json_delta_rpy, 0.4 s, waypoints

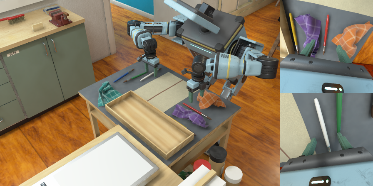R 426 -197 869, -1 -1 -100, 5 -100 1, 69. L 492 238 947, 0 0 -100, -100 7 0, 71. Base. Camera 1425 945 1890, -48 -62 -62, -76 65 -6

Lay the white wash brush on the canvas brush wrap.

{"right": {"position": {"x": 0.1, "y": 1.2, "z": -7.4}, "rotation": {"roll": 0.5, "pitch": 0.2, "yaw": 0.5}, "grip": 0.58}, "left": {"position": {"x": 1.7, "y": 11.8, "z": -8.5}, "rotation": {"roll": 0.2, "pitch": 0.1, "yaw": 5.6}, "grip": 0.59}, "base": {"forward": 0.0, "left": 0.1, "turn_left": 0.0}}
